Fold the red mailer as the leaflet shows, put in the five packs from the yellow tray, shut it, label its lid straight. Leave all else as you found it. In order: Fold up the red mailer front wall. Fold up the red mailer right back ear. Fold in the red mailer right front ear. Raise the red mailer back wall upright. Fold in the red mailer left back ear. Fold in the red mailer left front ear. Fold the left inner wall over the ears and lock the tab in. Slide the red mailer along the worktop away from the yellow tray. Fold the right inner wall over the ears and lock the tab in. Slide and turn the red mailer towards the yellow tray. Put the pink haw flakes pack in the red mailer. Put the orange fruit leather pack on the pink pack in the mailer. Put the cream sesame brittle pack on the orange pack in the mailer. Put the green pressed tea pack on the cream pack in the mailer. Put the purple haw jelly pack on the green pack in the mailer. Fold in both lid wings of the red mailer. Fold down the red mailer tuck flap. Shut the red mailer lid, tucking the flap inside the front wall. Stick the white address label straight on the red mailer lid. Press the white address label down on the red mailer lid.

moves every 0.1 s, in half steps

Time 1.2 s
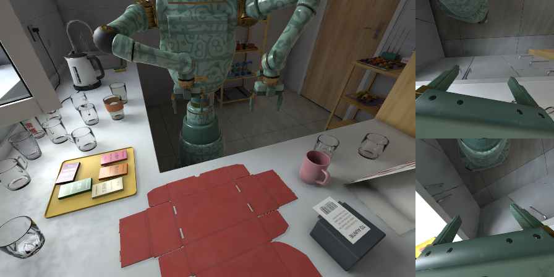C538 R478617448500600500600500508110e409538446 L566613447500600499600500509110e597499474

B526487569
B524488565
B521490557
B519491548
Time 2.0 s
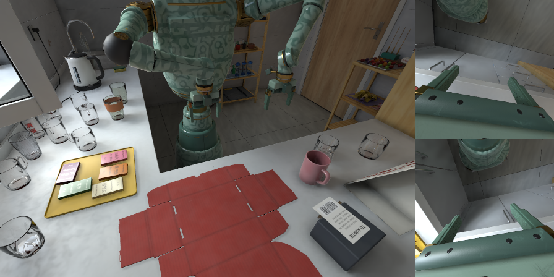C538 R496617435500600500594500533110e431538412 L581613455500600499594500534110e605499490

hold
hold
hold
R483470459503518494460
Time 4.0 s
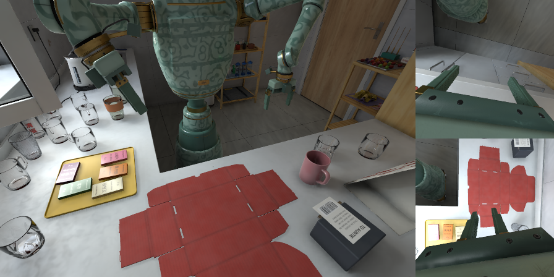C538 R459556348542591496550474417030e405517415 L581613455500600499594500533110e605499491

R492484477
R501498497498502501500
hold
R499500503
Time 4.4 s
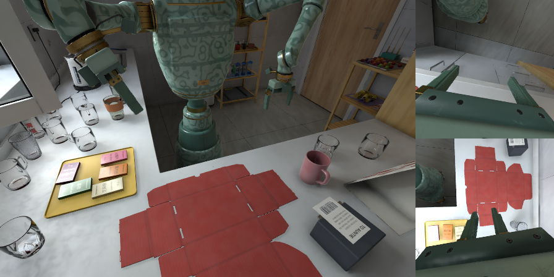C538 R458555347542591495548473417030e407516415 L581613455500600499594500533110e605499491

hold
hold
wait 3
R502498499
hold
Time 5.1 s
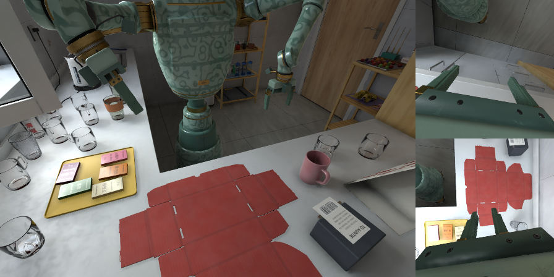C538 R459555347542591495549473417030e407516415 L581613455500600499594500533110e605499491

hold
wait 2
L506496499497496499500
L519492497497490499500
L531486495495484498500
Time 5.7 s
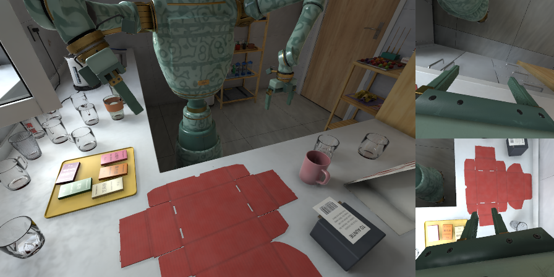C538 R459555347542591495549473417030e407516415 L583612455500600498593500537110e606499492

L544480492492476498500
L555474493488468499500e516486543
L564468493486462499500e517482552
L572464495482456501500e517482561
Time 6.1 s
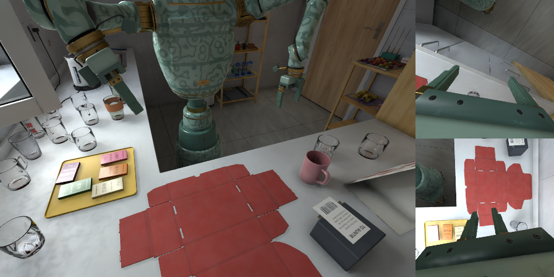C538 R459555347542591495549473417030e407516415 L594607453502600491583503556110e609496501

L579464499481450503500e520488571
L584462500478444505500e523496581
L582464506477440508500e521504586
L581466511475436513500e519512590
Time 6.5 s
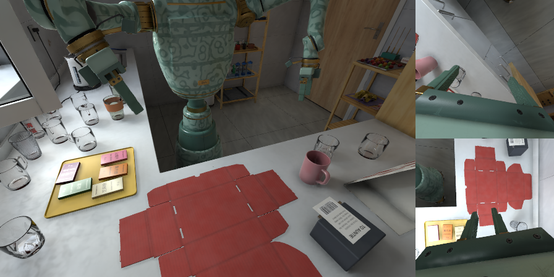C538 R459555347542591495549473417030e407516415 L611599453504597476554517582110e614495518

L576472511472434520500e518526597
L567480511469432523500
L553490510468432529500
L539498502467434536500
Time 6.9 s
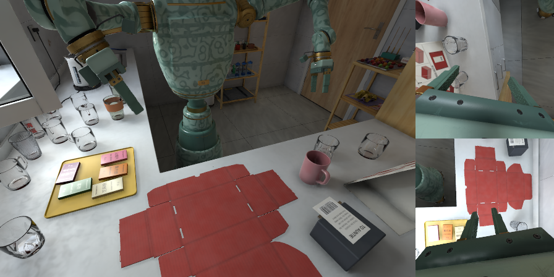C538 R459555347542591495549473417030e407516415 L626595456504590457504542590110e617503538

L526510493468438542500e507584569
L517530489474444544500e505606552
L509554486485452540500e502622533
L490576478496462539500e497634506
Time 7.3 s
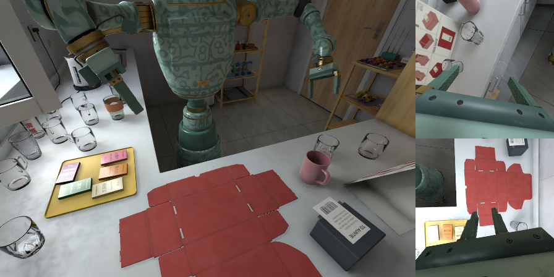C538 R459555347542591495549473417030e407516415 L629602454498582442453550573110e618525550

L467582459500472538500e491632480
L435580433502480538500e487626450
L407574411506488536500e480618425
L385554391506496533500e474602401
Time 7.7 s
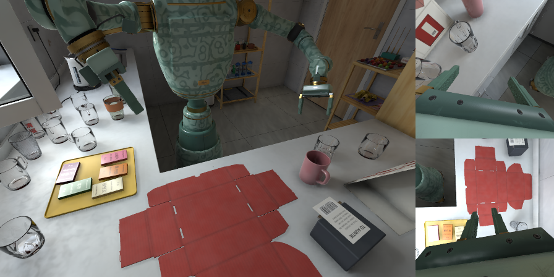C538 R459555347542591495549473417030e407515415 L613621437481580443429529565110e614557535

L364534378509504529500e467582379
L348512368511510524500e462562362
L339488369510516515500e455536352
L335470375510520506500e445512348
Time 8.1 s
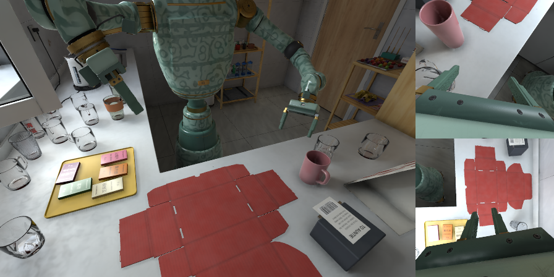C538 R459555347542591495549473417030e407516415 L585623413465580451431514571110e607566512

R499498503 L336450384511522499500e438488347
L342436396510522490500e432468353
L354426410508520482500e428448366
L365416422505518475500e421434379
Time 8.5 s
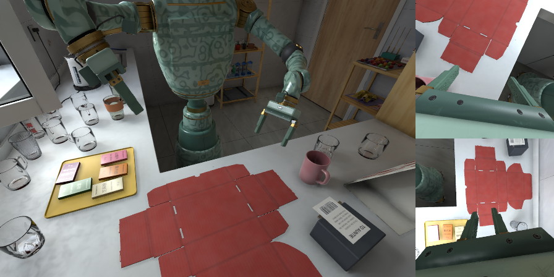C538 R459555347542591495549473417030e407516415 L551611391463585463444511582110e593560481

L377412436500514470500e420422393
L396414449498512467500
L408412456495508466500
L419414464493506465500
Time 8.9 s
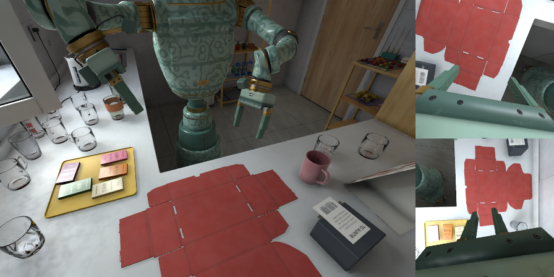C538 R459555347542591495549473417030e407516415 L528593379480592465456523587110e575543461

L430418472491502466500
L443422478489500467500
L452424483487498468500
L458432486488498473500
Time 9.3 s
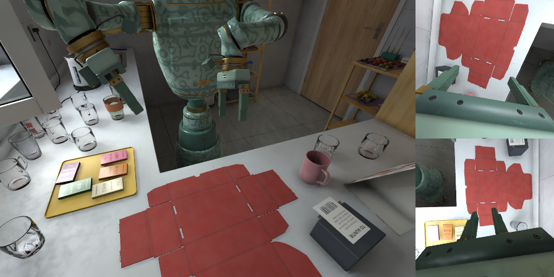C538 R459555347542591495549473417030e407516415 L515576373502591458464540584110e559528453

L465442489488498477500
L474450494487498480500
L482460496490496485500
L486470499493496490500
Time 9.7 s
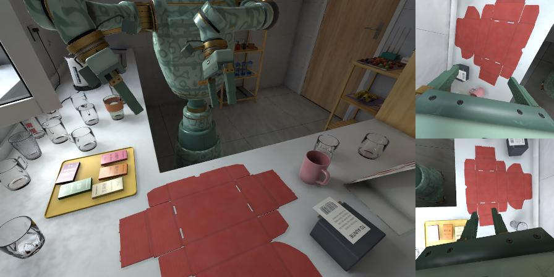C538 R459555347542591495549473417030e407516415 L509565371516586451469552580110e549520452

L490482498496498493500
L496492500498500496500
L498496501
hold
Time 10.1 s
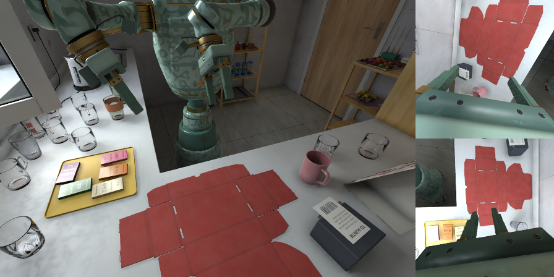C538 R459555347542591495549473417030e407516415 L508563371519584449470554578110e547518452

L501498502
hold
R500502500 L500502500e501492502
R500512500e499512498 L500512500e500496500
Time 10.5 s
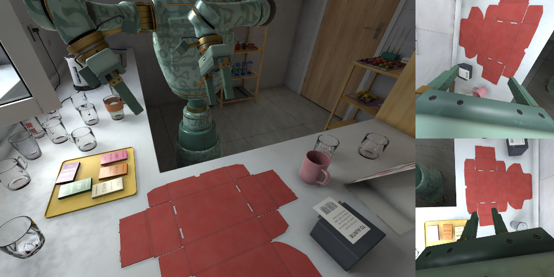C538 R459556347542591495549473417030e407516415 L508563371519584449470554578110e547517452

R500522500e496524497 L501522502e503508496
R500532500e494532497 L501532502e505518493
R500540500e493538495 L500540500e507524492
R501548502e490544494 L500548500e506532490
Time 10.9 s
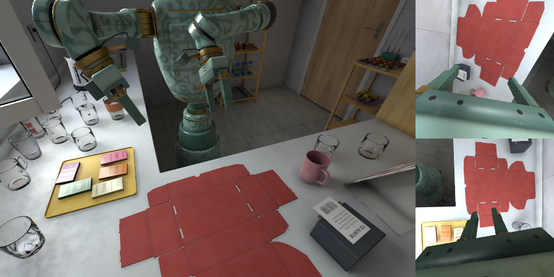C538 R459563347542591495549473417030e406522414 L508571371519584449470554578110e548521451

R500540500e492542493 L500540500e507530492
R500536500500500500500e492540493 L501536502e507528492
R501538502e492540493 L501538502e507532492
R501536502e492538493 L501536502e507530492
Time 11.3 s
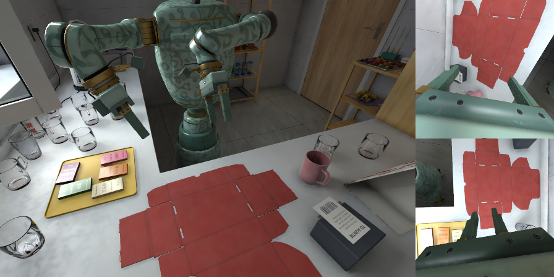C538 R459572346542591496549474417030e404531413 L508580371519584449470554578110e550528449

R500530500e493534495 L500530500e506526490
R499536503e492540493 L499538503502500499500e506530490
R499540503e492542493 L500540500e506532490
R500534500e492538493 L500534500e507528492
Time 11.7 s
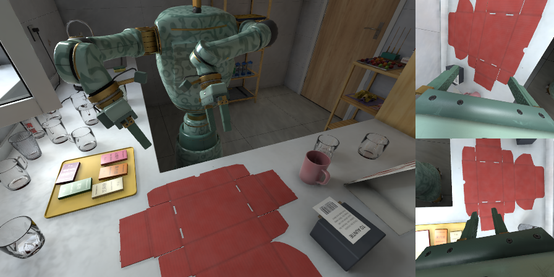C538 R459580346542591496549474417030e402540412 L508588370519584450470554579110e551534447

R501532502e494538492 L501532502e509528491
R501532502e494536492 L501532502e509528491
R500534500e492538493 L500534500e508528489
R498540501e491546491 L498540501e509534488
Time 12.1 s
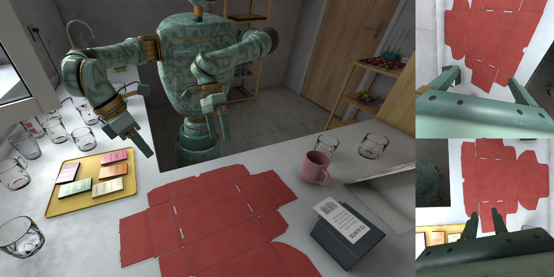C538 R459588346542591496549474417030e400548410 L508595371519584450470554579110e552540445

R499540503e491546491 L500540500e509534488
R499538503e492540493 L501536502e509530488
R501536502e494540492 L499536503e509530488
R501534502e493542490 L499536503e509530488
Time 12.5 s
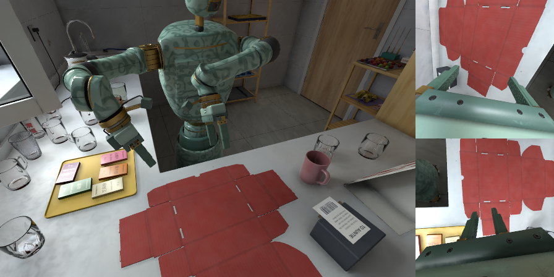C538 R459596346542591496549474417030e398557409 L508604371519584450470554579110e554547443

R500540500e493546490 L500542500e509532486
R498542501e493548490 L501542502e509534486
R499536503e494542492 L501536502e509530488
R499530503e494536492 L501528502e508524489
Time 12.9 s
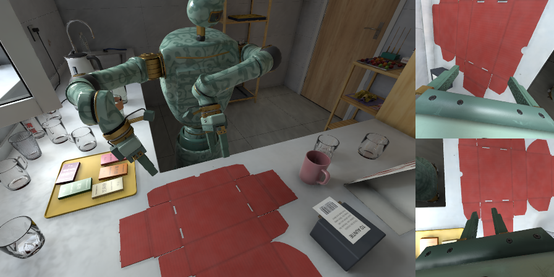C538 R459604346542591495549474417030e396566407 L508612370519584450470554579110e556554440

R499532503e494540492 L499534503e507528487
R501534502e494542492 L498534501e507528487
R498534501e494542492 L500534500e507526487
R499532503e494542492 L499532503e507526487
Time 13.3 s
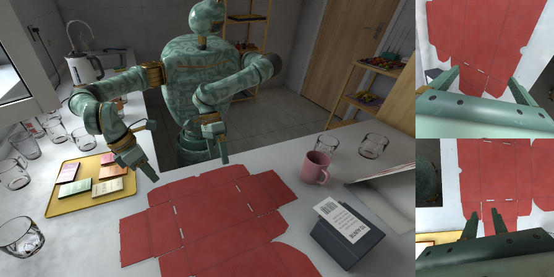C538 R459612346542591495549474417030e394575406 L508619371519584450470554579110e558559438

R499530503e494540492 L499530503e508524489
R499524503e494538492 L499524503e506520490
R499514503e494534492 L499516503e505512493
L499504503498500501500e504500498
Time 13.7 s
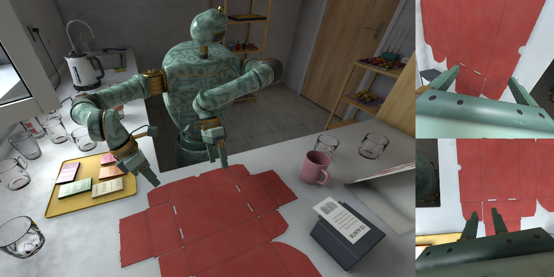C538 R459617347542591495549474417030e392583404 L508624371519584450470554579110e559563436

R499498503 Le501494502
hold
hold
hold
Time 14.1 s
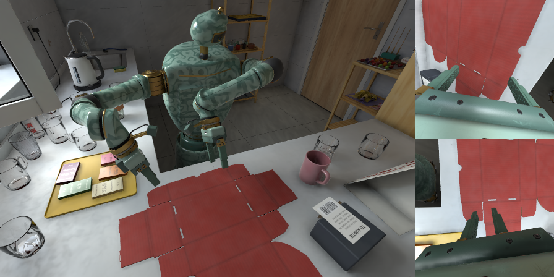C538 R458616347542591496549474417030e392583404 L508624371519584449470554578110e559563436

R525520480502502504470 L501510488499500498460
R549538460505504509500 L499516478499500498460
R562550451506506511500 L501522468499500498460
R561548449506506511500 L501522468497500499474
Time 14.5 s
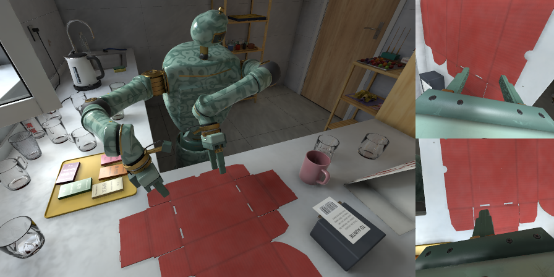C538 R468624338537593498547480414000e403584398 L508627366520583449471555578052e556566435

R558546451506506511500 L498520471
R559544450506506511500 L500520470497500499500
R559544453504506512500 L501520472497502499500
R555542455503506510500 L497518474
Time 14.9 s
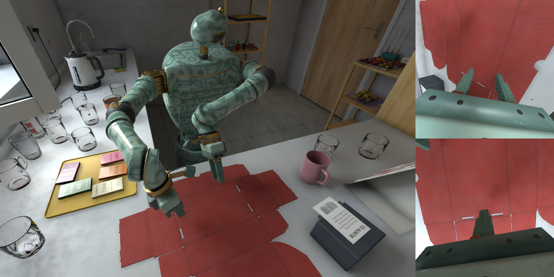C538 R480633328529596502545488412000e426585391 L508632359520583447471556577048e553570433

R538538468501506506500 L499522482497500499500
R516536487 L499528494
R503530496 L498528501
R500520500 L499520503
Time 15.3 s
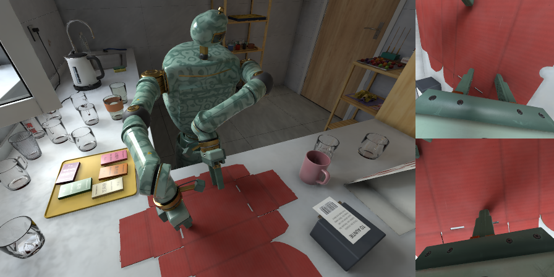C538 R483640325528596501544489411000e439588391 L508637358521582447471557577047e551575432

R508510511500502500500 L510512510500504500500
R514508526501508502500 L525512521500508500500
R521510539501512502500 L536512528502510499500
R524510541500512500500 L543514529502512499500
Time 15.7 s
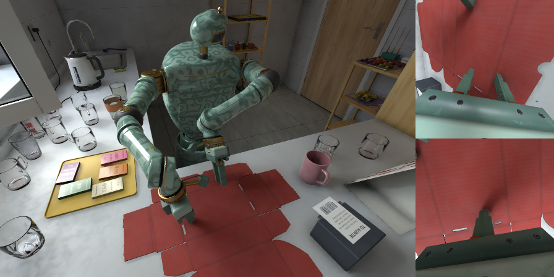C538 R486640330527596499538488408000e433589391 L511637362517581444476558578046e558573433

R524508541502510499500 L543514529502512499500
R525510543504510498500 L545514528504510498500
R524510541502512499500 L543514529503512496500
R501500497500500500514 L495502496500498500500
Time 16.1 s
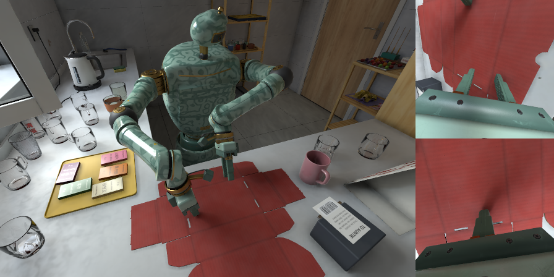C538 R488640335527596498535488407000e428590391 L518637367512581443481558579047e570571436

R499500498500500500505 L484502483
hold
hold
hold
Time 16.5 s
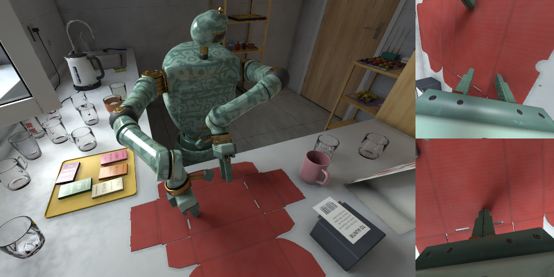C538 R488640334527596498535489407000e428590391 L516637365513582444478558579048e566571435

R502500499488502504500 L500504500
R502500499477502508500
R500500500472502511500 L500506500
R500500500472500511500
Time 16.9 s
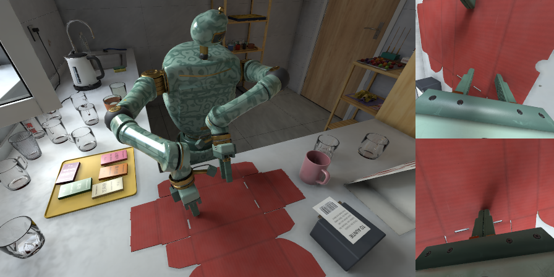C538 R489640334521596482535476409000e424589392 L516637365513582444479558579047e566571435

R500500500473500510500
R500500500475502509500
R500502500485502506500
R501506502 L500504500
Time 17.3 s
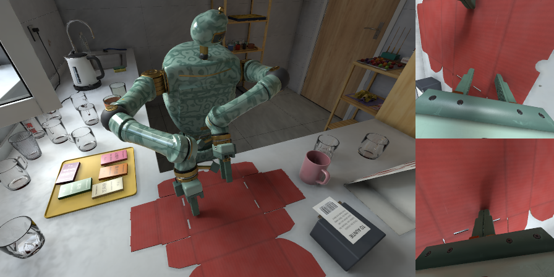C538 R488640334515594468536465414000e421589392 L516637365514582444479558579047e566571435

R504506512500504500500 L509504509500504500500
R511504524500508500500 L518504517500508500500
R515506533503508501500 L526506523500508500500
R516506534503508501500 L527506522500508500500
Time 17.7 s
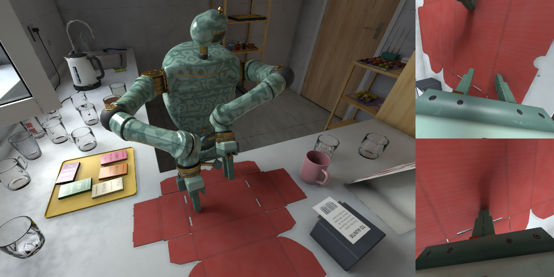C538 R490640339513593467531464412000e420588392 L518637368510581442482558579047e571571436

R515506533502508499500 L527506522502510499500
R514506531502508499500 L527506522502508499500
R510506519 L519506515
R506506508503502501500 L510506506502502499500
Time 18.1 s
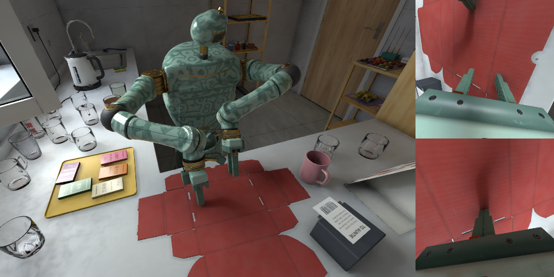C538 R492640343512593466527464411000e421588392 L522637371507581442486558580047e578570438

hold
hold
L499498489501490497500
L497492477502482495500
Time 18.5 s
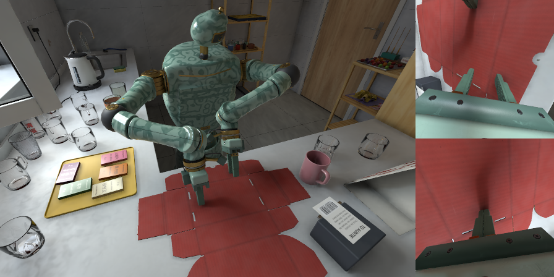C538 R493640343511594467527465410000e421588392 L522636370510582443483558580048e577569438

L510496459501486497500
L526502452
L527510465
R502506504 L514514488
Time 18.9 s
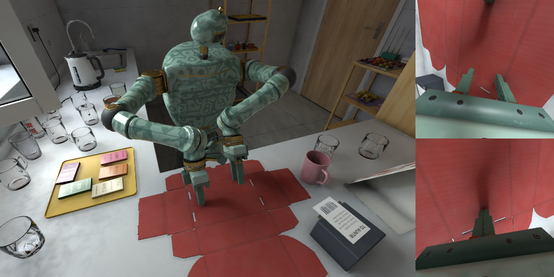C538 R493640344512594467527465410000e421588392 L526637362513582444480557580048e573571436

R501506520500504500500 L510514510499504498500
R505506538502508499500 L514512526499506498500
R503506548502508499500 L514512538500506500500
R499506548 L508514544502506499500
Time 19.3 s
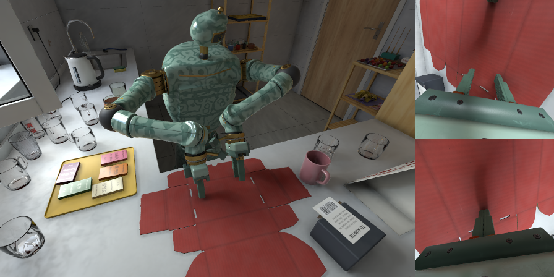C538 R493640351511593466523464410000e419588392 L527637367511581442483559579046e578571438

R494506544 L500514546
R491506543503502501500 L494514548
R490506544 L491514546
R490506544 L489514547
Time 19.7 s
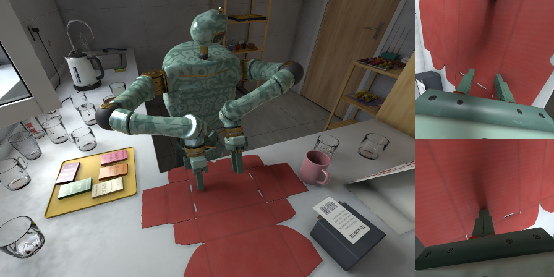C538 R492640359510593465522464410000e416587393 L526637375511581442485559579045e580568440

R490506544 L489514547
R489506542 L488514550
R491506539503496501500 L489514551504498500500
R494506540503494501500 L490514553505494502500
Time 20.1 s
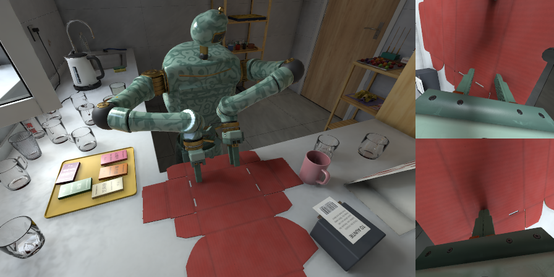C538 R490640368511593466524464410000e413587394 L524637384512581442484559579045e581566441

R499506537502492499500 L493514554503490501500
R506506533502488499500 L496514552503488501500
R515506524503484501500 L502514546505486502500
R520502512503482501500 L504510541505484502500
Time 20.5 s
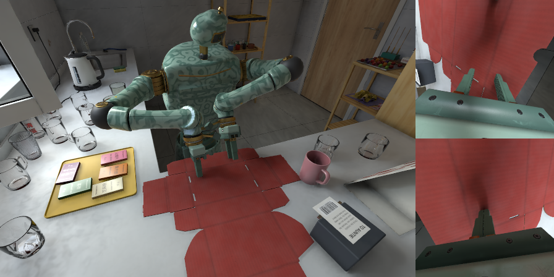C538 R491640373513594467532465412000e412587394 L524637392517580443476559577045e580564441

R508476494507482496500 L490494549497488499500
R489448476510486490500 L470476566490496494500
R472434465515490485500 L452472576485500492500
R466438462522494481500 L446482577486500494500
